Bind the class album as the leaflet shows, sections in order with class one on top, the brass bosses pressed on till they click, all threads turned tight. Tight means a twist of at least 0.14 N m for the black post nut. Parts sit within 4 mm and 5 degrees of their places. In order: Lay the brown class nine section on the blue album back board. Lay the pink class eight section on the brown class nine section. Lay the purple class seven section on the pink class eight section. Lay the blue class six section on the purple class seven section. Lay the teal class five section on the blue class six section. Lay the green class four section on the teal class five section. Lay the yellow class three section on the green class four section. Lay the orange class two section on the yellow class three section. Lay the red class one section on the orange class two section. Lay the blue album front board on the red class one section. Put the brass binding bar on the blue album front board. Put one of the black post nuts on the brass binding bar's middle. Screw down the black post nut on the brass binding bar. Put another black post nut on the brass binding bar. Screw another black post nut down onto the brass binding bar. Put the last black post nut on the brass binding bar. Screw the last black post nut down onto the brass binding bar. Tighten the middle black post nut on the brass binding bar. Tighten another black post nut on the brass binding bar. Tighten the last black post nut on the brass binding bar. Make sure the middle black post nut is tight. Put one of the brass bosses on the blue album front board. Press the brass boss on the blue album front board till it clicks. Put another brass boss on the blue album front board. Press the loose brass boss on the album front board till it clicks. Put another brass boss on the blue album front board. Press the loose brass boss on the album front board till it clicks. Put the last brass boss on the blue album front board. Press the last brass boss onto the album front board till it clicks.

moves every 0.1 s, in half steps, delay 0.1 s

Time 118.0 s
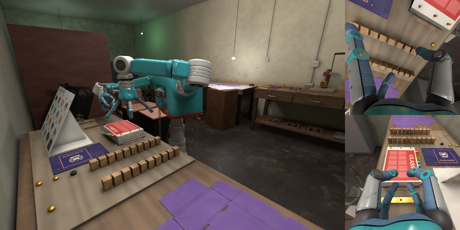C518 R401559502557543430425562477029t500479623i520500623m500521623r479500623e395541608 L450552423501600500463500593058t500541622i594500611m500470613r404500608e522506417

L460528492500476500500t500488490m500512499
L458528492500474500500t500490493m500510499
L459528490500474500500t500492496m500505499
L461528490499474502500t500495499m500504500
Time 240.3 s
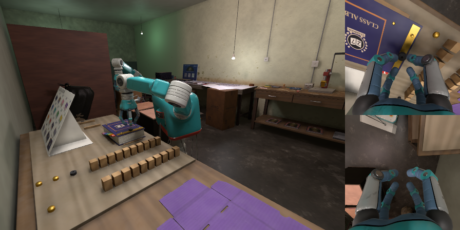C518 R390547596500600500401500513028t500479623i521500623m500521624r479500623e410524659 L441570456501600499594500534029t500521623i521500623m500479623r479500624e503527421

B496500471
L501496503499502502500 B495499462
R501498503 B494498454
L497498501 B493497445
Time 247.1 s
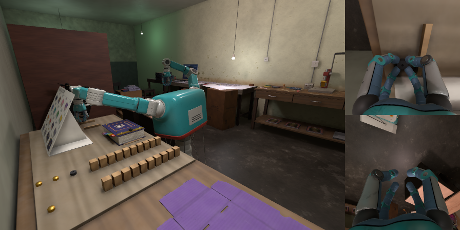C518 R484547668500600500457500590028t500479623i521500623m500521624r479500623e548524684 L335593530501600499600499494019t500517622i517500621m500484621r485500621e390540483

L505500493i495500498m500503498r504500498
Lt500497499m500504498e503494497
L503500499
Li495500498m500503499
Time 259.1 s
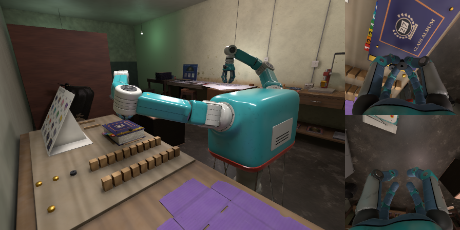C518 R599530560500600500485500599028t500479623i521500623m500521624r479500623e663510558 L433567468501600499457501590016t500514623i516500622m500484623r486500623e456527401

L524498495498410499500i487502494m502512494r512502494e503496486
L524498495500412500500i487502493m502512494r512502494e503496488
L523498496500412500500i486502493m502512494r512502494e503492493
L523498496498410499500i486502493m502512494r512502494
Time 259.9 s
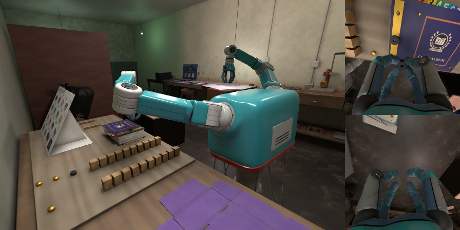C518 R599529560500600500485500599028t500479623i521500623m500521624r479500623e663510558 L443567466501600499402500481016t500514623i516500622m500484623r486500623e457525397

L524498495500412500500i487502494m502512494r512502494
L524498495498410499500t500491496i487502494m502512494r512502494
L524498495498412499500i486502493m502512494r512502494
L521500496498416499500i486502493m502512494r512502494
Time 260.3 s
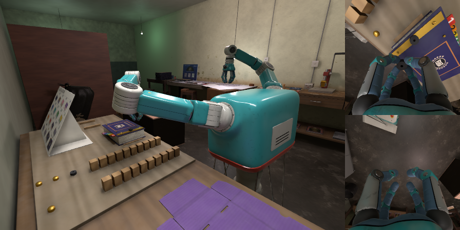C518 R599530560500600500485500599028t500479623i521500623m500521624r479500623e663510558 L448567466500600499434500425016t500514623i516500622m500484623r486500623e458524395

L517504496500424500500i486502493m502512494r512502494
L512512496500442500500i486502493m502512494r512502494
L505516498500460500500i486502493m502512494r512502494
L501508498501480498500i486502493m502512494r512502494
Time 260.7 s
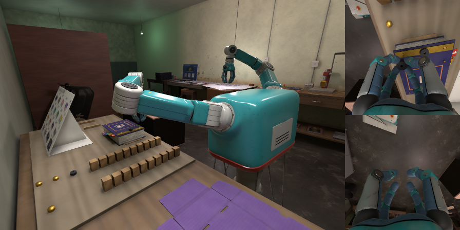C518 R599530560500600500485500599028t500479623i521500623m500521624r479500623e663510558 L451570465500600499478499402016t500514623i516500622m500484623r486500623e458524394

Li486502493m502512494r512502494
L501496498500500500500i486502493m502512494r512502494
Li486502493m502512494r512502494
L500502500i486502493m502512494r512502494
L498512499i486502493m502512494r512502494
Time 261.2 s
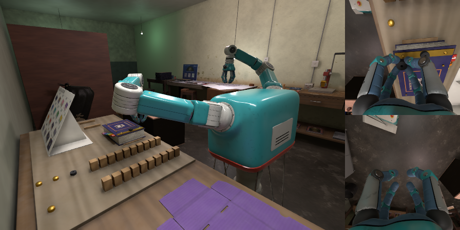C518 R599530560500600500485500599028t500479623i521500623m500521624r479500623e663510558 L451570465501600499483499401016t500514623i516500622m500484623r486500623e458524394

L496520498i486502493m502512494r512502494
L496522498i486502493m502512494r512502494
L499520497i486502493m502512494r512502494
L501514498i486502493m502512494r512502494
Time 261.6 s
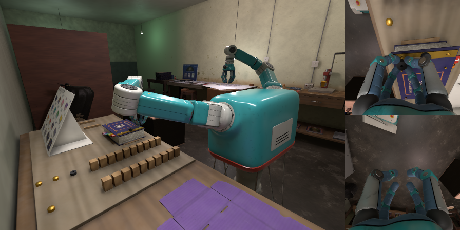C518 R599530560500600500485500599028t500479623i521500623m500521624r479500623e663510558 L450574465501600499483499401016t500514623i516500622m500484623r486500623e458525394

L501508498i486502493m502512494r512502494
L503506499i486502493m502512494r512502494
L503506499i486502493m502512494r512502494
L500506500i486502493m502512494r512502494
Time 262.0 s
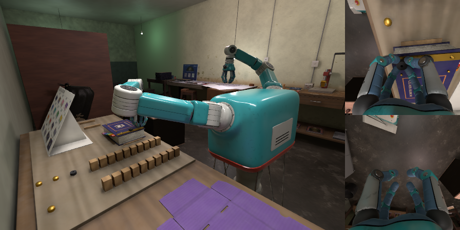C518 R599530560500600500485500599028t500479623i521500623m500521624r479500623e663510558 L450577465501600499483499401016t500514623i516500622m500484623r486500623e458526393

Li486502493m502512494r512502494
Li487502494m502512495r511502495
Li487502494m502512495r511502495
Li486502494m502512495r511502495
Li486502493m502512494r511502495
L501500498500514500500t501488494i483502491m502516492r516503492e502492501
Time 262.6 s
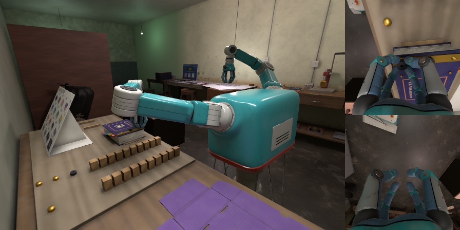C518 R599530560500600500485500599028t500479623i521500623m500521624r479500623e663510558 L450578465501600499483499401017t500514623i516500623m500484623r486500623e458527393

L501500498502554501500t501485492i478503487m503521488r521503488
L501500498502592501500i478503487m503522488r521503488
L501500498502610501500i478503487m503521488r521503488
L501498498500614500500i478503487m502522488r521503488
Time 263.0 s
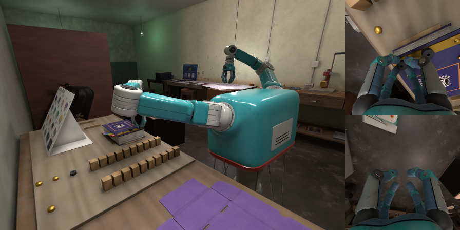C518 R599530560500600500485500599028t500479623i521500623m500521624r479500623e663510558 L450578465501600500449500414016t500513623i515500622m500484623r486500623e458526393

L501498498500614500500i478503487m502521488r521503488
L501500498502612501500t501485491i479503487m502521487r521503487
L501498498502614501500i479503487m502521487r521503487
L502498496502612501500i479503487m502521488r521503488e501498498
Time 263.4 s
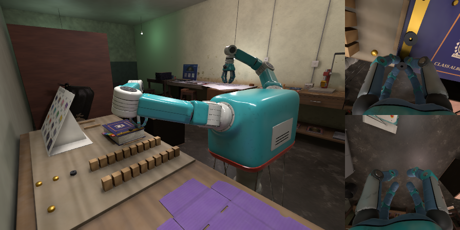C518 R599530560500600500485500599028t500479623i521500623m500521624r479500623e663510558 L450578465501600500400501490015t500513623i515500622m500484623r486500623e458527393

L502498496500612500500t501486492i479503488m502521488r521503488
L502498496502612501500i479503487m502521487r521503487
L502498496502614501500i479503487m502521487r521503487
L500498496502612501500i479503488m502521488r521503488
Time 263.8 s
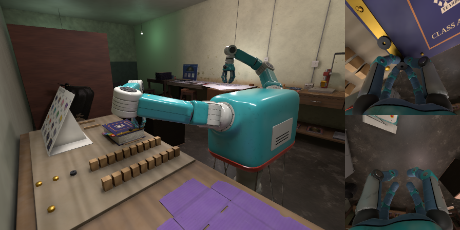C518 R599530560500600500485500599028t500479623i521500623m500521624r479500623e663510558 L450578465501600500426501567015t500514623i515500622m500485622r486500623e457528393

L499498497500612500500i479503488m502521488r521503487
L499498497500612500500i479503488m502521488r521503487
L499498497502612501500t501485491i479503487m502521488r521503487e501498498
L499498497502612501500i479503487m502521488r521503487
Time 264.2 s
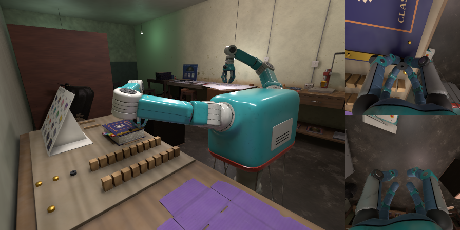C518 R599530560500600500485500599028t500479623i521500623m500521624r479500623e663510558 L450578465501600499500501600015t500514623i515500622m500485622r486500623e457529394

L499498497502612501500i479503487m502521488r521503487
L497498497502612501500i479503487m502521488r521503487
L497498497502612501500i479503487m502520488r521503487
L499498497502614501500i479503487m502520488r521503487
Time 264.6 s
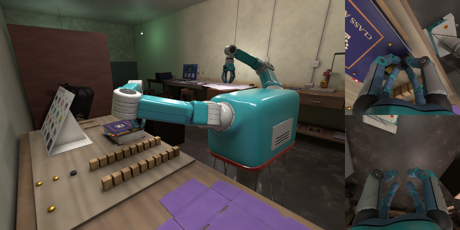C518 R599530560500600500485500599028t500479623i521500623m500521624r479500623e663510558 L450578465501600500573499568016t500514623i515500622m500485622r486500623e457529393

L498498499502612501500i479503488m502520489r521503488e501498498
L498498499502612501500i479503487m502520488r521503487
L498498499502612501500i479503488m502520489r521503488
L498498499502612501500i479503487m502520488r521503487
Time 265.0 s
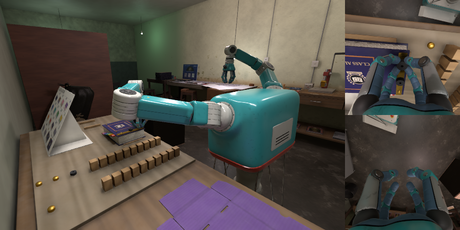C518 R599530560500600500485500599028t500479623i521500623m500521624r479500623e663510558 L450578465501600499600499492015t500514623i515500622m500485622r486500623e457529393

L498498499502614501500i479503488m502520489r521503488
L498498499502614501500i479503487m502520488r521503487
L498498499502612501500i479503487m502520488r521503487
L500496500502600501500t500490495i486502493m501514494r514502493e501498498
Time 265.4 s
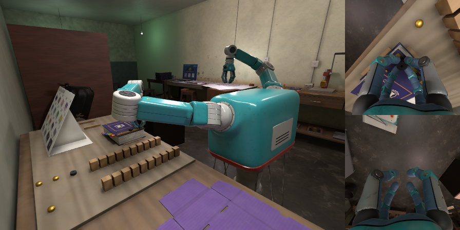C518 R599530560500600500485500599028t500479623i521500623m500521624r479500623e663510558 L450578465501600499561499421015t500514623i515500622m500485622r486500622e457531393

L500496500502566501500t500498499i496501499m500503499r503501499
L500494500500516500500t500501500i501500500m500499500r499500500
L500494500500454500500t500502500i502500500m500498500r498500500
L502494501500410500500t500503499i503500499m500497499r497500499
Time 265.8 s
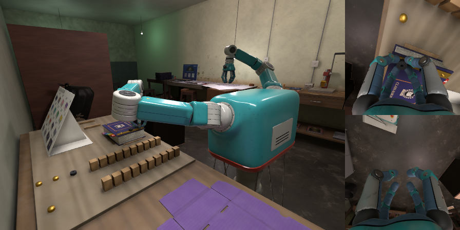C518 R599530560500600500485500599028t500479623i521500623m500521624r479500623e663510558 L450578465501600499533499405019t500516623i517500623m500483623r484500623e457531393

L503494499497390501500t500502499
L503494499498386499500m500499500r498500500
L502494501500388500500t500502500r498500500
L503494499500388500500t500502501i500500501m500499501r498500501
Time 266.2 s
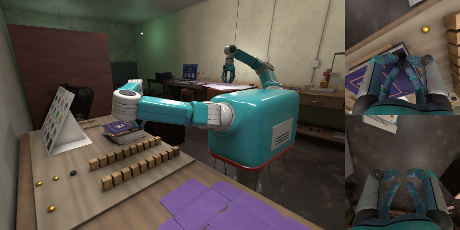C518 R599530560500600500485500599028t500479623i521500623m500521624r479500623e663510558 L450577465501600500591499458024t500518622i519500622m500481623r482500622e457530394

L503496499498388499500i500500501e502490501
L501496498498388499500
L501496498498386499500r499500500
L501498498500388500500
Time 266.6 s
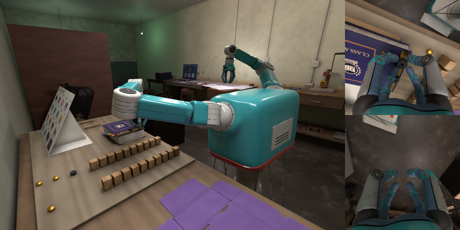C518 R599530560500600500485500599028t500479623i521500623m500521624r479500623e663510558 L450577465501600499592500538026t500520623i520500623m500480623r481500623e457529394

L500498500500386500500i501500500
L501498498498388499500
L503498499498388499500
L503496499498388499500
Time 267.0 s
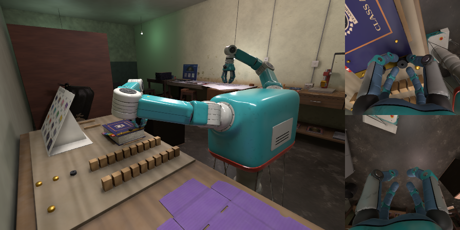C518 R599530560500600500485500599028t500479623i521500623m500521624r479500623e663510558 L450577465501600499534500594026t500520623i520500623m500480623r480500623e457529394

L501496498498388499500e503490499
L501498498497386501500
L500496500499388502500
L500498500500388500500
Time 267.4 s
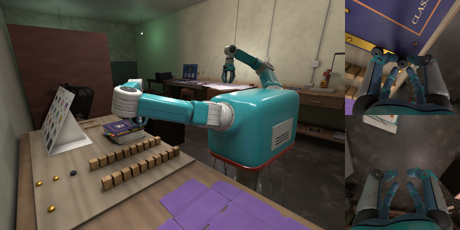C518 R599530560500600500485500599028t500479623i521500623m500521624r479500623e663510558 L450577465501600499453501588026t500520623i521500623m500480623r480500623e458527394

L501498498500388500500
L501498498498386499500
L501496498498386499500
L501496498498386499500
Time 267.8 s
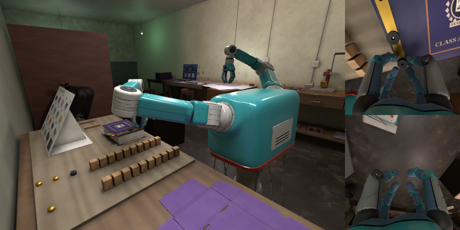C518 R599530560500600500485500599028t500479623i521500623m500521624r479500623e663510558 L450577465501600500403501525026t500520623i521500623m500480623r480500623e458527393

L501498498498386499500e502492501
L503498499498388499500
L502496501499388502500
L501498498499388502500
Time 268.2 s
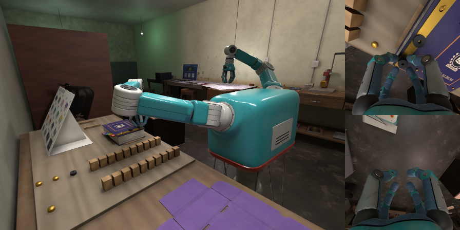C518 R599529560500600500485500599028t500479623i521500623m500521624r479500623e663510558 L450577465501600499411501453026t500520623i521500623m500480623r480500623e458526393

L501498498498388499500
L501498498499402497500t500495500i495500500m500505500r505500500
L500500500500442500500
L500502500t500494500i495500500m500506500r505500500
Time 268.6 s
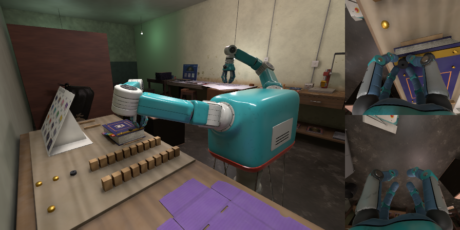C518 R599530560500600500485500599028t500479623i521500623m500521624r479500623e663510558 L450577465501600499471500404025t500519623i520500623m500481623r481500623e458526394

Lt500499500i494500500m500506500r505500500
Lt500498499i498500499m500502499r501500499
Lt500492496i490500495m500511494r510500495
L501500498t500485492i482500489m500518489r518500489
L501500498500514500500t500487493i484500491m500517490r517500491
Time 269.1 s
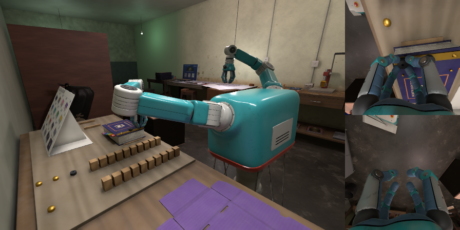C518 R599530560500600500485500599028t500479623i521500623m500521624r479500623e663510558 L450578465500600499479499402018t500516624i515500623m500485624r484500623e458526394

L501498498500554500500t500488494i485500492m500516491r516500492
L501498498502592501500e501500498
L501498498502608501500
L501498498502612501500
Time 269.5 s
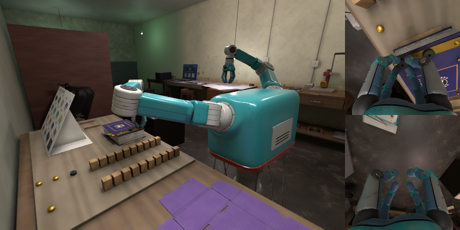C518 R599530560500600500485500599028t500479623i521500623m500521624r479500623e663510558 L450578465500600499445500416016t500515623i515500623m500486623r485500622e458526393

L500498500500612500500
L500498500500612500500
L500498500502612501500e500500500
L501498498502612501500t500488494i484500492
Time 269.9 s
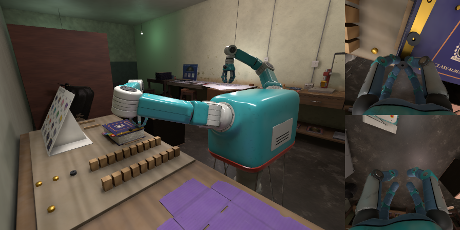C518 R599529560500600500485500599028t500479623i521500623m500521624r479500623e663510558 L450578465501600499401500483016t500515623i515500623m500486623r485500622e458527394

L503498499502614501500t500486493i482500490m500519489r518500490
L502498501500612500500t500488494i485500492m500516491r515500492
L502498501500612500500r516500492
L502498501503612499500t500486493i482500490m500519489r518500490e501498498
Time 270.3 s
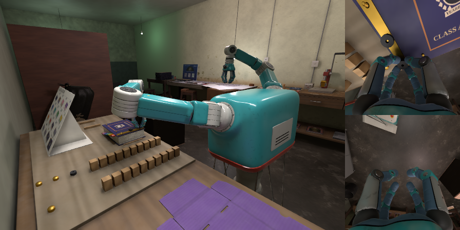C518 R599529560500600500485500599028t500479623i521500623m500521624r479500623e663510558 L450578465500600499421501561016t500515623i515500623m500486623r485500623e457528394

L503498499503614499500t500485492i480500489m500521488r520500489
L503496499502612501500t500484491i479500487m500522486r521500487
L502498501502612501500
L502498501502612501500
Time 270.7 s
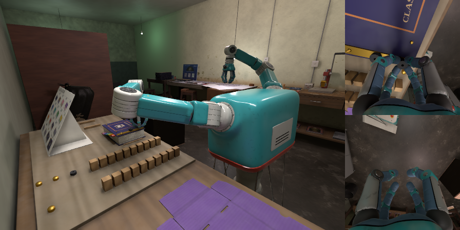C518 R599530560500600500485500599028t500479623i521500623m500521624r479500623e663510558 L450578465500600499492501600016t500515623i515500623m500486623r486500622e457528393

L503496499502612501500
L503496499500612500500
L503496499500612500500e499502502
L503496499502612501500
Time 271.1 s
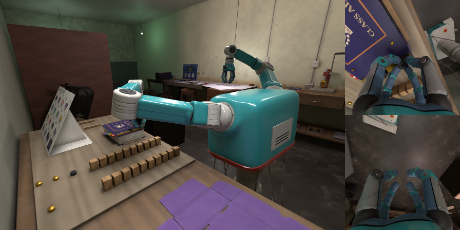C518 R599530560500600500485500599028t500479623i521500623m500521624r479500623e663510558 L450578465500600499568500574015t500515623i515500622m500486623r486500622e457529393

L503496499503612499500
L503496499500610500500
L503496499500610500500e500500500
L503496499502614501500
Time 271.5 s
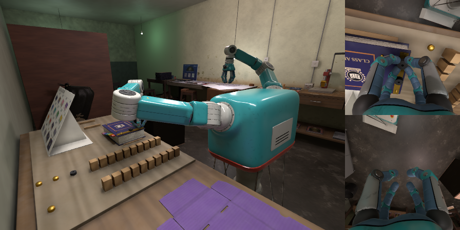C518 R599530560500600500485500599028t500479623i521500623m500521624r479500623e663510558 L450578465501600499600499501015t500515623i514500622m500486623r485500622e457530394

L503496499502614501500
L501496498502612501500
L501496498500610500500
L501496498500600500500t500489495i486500493m500515492r514500493e500498500
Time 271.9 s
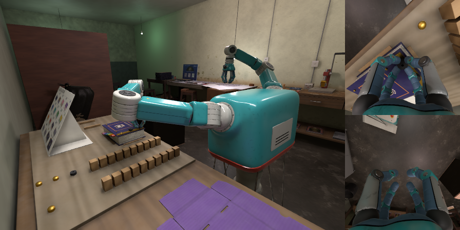C518 R599530560500600500485500599028t500479623i521500623m500521624r479500623e663510558 L450578465500600500568499426015t500515623i514500622m500486623r485500622e457531394

L501494498500564500500t500497499i496500499m500504499r504500499
L501494498500514500500t500501500i501500500m500499500r499500500
L501494498500454500500t500502500i502500500m500498500r498500500
L501494498500410500500t500503499i503500499m500497499r497500499
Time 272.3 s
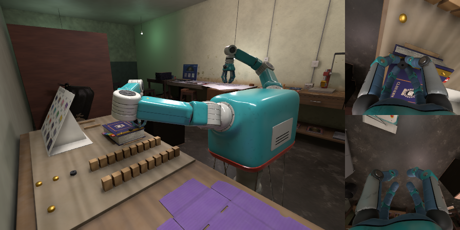C518 R599530560500600500485500599028t500479623i521500623m500521624r479500623e663510558 L450578465501600499528499404018t500516624i516500623m500484624r484500623e457530394

L502494496500392500500
L501496498500388500500
L501498498498388499500t500501500m500498500
L501498498498388499500i501500500
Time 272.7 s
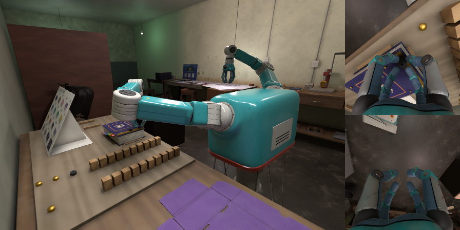C518 R599530560500600500485500599028t500479623i521500623m500521624r479500623e663510558 L450577465500600500585499448024t500519623i518500622m500482623r482500622e457530393

L502498501498386499500i501500501r499500501e502492501
L502496501500388500500t500501501
L501496498500386500500t500501500
L502498496498386499500r499500500
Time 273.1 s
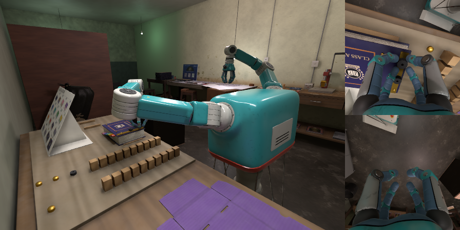C518 R599530560500600500485500599028t500479623i521500623m500521624r479500623e663510558 L450577465501600500596499527026t500520623i520500623m500480623r480500623e457529394

L501498498498388499500
L500498500498388499500
L500498500498386499500
L503498499499386502500
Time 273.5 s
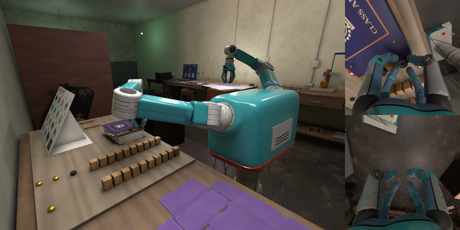C518 R599530560500600500485500599028t500479623i521500623m500521624r479500623e663510558 L450577465501600499545500590026t500520623i520500623m500480623r480500623e457529393

L503496499499388502500e503490499
L501496498498388499500
L501496498498386499500i501500500
L501498498498388499500
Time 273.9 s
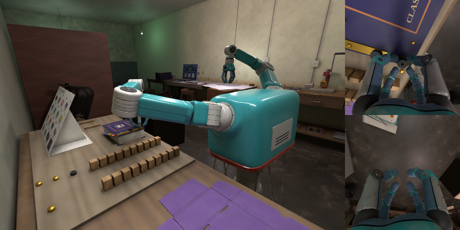C518 R599529560500600500485500599028t500479623i521500623m500521624r479500623e663510558 L450577465501600499463501593026t500520623i520500623m500480623r480500623e458527393

L501498498500386500500
L501498498500388500500
L501498498497386501500
L500496500498388499500e501492503
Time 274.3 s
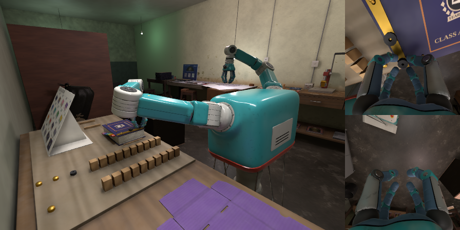C518 R599530560500600500485500599028t500479623i521500623m500521624r479500623e663510558 L450577465501600500407501535026t500520623i521500623m500480623r480500623e458527393

L500496500498388499500
L501496498498388499500
L501500498498386499500
L501498498500386500500
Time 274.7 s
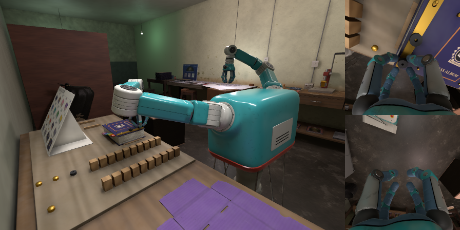C518 R599530560500600500485500599028t500479623i521500623m500521624r479500623e663510558 L450577465501600499411500455026t500520623i521500623m500480623r480500623e458526393

L501496498499388502500
L503498499498402499500t500496500i494500500m500504500r505500500
L502502501498442499500
L500504500500480500500t500496500i494500500m500504500r505500500
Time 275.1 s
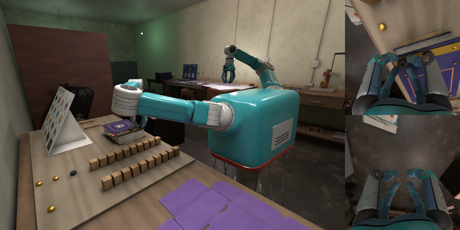C518 R599530560500600500485500599028t500479623i521500623m500521624r479500623e663510558 L450577465501600499470500405025t500519623i520500623m500481623r480500623e458526393

Lt500496500i494500499m500504500r505500500
Lt500501500i499500499m500502500r501500500
Lt500496498i491500496m500507497r508500496
Lt500490495i483500491m500515492r517500491
Lt500484492i476500486m500522487r523500486
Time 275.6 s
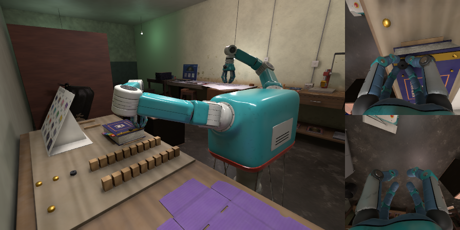C518 R599530560500600500485500599028t500479623i521500623m500521624r479500623e663510558 L450578465501600499478500402019t500516623i516500624m500484623r484500624e458526393

L501498498500502500500t500486492
L501498498500532500500
L501496498502576501500e502494501
L501496498502604501500
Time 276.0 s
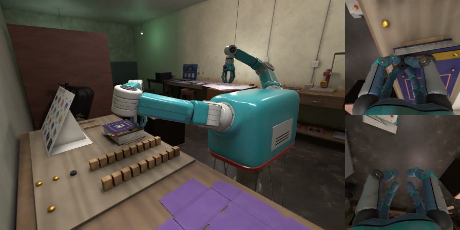C518 R599530560500600500485500599028t500479623i521500623m500521624r479500623e663510558 L450578465501600499469500405016t500514622i514500623m500485622r485500623e458526393

L501496498502612501500
L501498498502610501500
L501496498502612501500
L501496498500614500500
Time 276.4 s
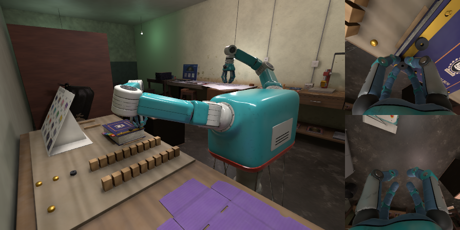C518 R599530560500600500485500599028t500479623i521500623m500521624r479500623e663510558 L450578465501600500411500454016t500514622i514500623m500485622r485500623e458526393

L501496498500612500500
L503496499502610501500
L503496499502610501500e501498498
L503496499502612501500
